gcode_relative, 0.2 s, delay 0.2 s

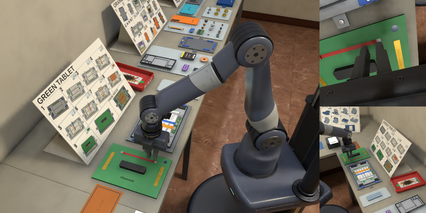R 450 -32 824, 0 0 -100, -86 51 0, 13. Camera 541 625 1673, -13 -72 -68, -98 18 0

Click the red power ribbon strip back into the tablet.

G91 G1 X0.4 Y0.2 Z-4.3
